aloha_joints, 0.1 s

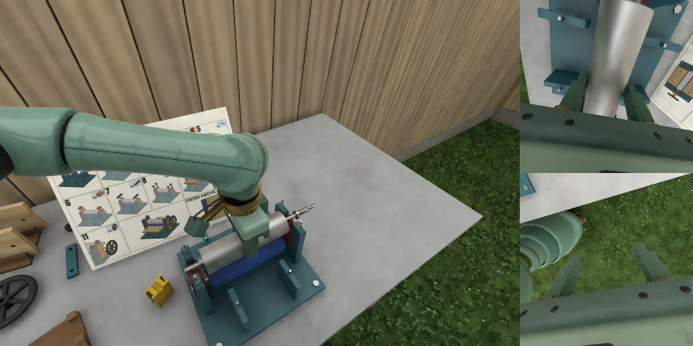R joints 106 93 -76 125 -129 138 -41, 321 -423 303, 1 1 -100, 39 -92 0, 76. L joints 102 12 -105 102 118 -89 50, 413 -3 141, 1 0 -100, 91 41 0, 49. Torso joints 325. Base. Head -6 43. Camera 154 -8 567, 73 -7 -68, -10 -100 0
[1.779, 0.203, -1.832, 1.772, 2.052, -1.562, 0.873, 0.45, 1.851, 1.615, -1.327, 2.182, -2.258, 2.412, -0.719, 0.69, 0.325, 0.000, 0.000, 0.000, -0.097, 0.752]

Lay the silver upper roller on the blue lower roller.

[1.778, 0.203, -1.832, 1.771, 2.055, -1.561, 0.874, 0.36, 1.851, 1.616, -1.327, 2.184, -2.258, 2.411, -0.718, 0.69, 0.326, 0.000, 0.000, 0.000, -0.097, 0.752]
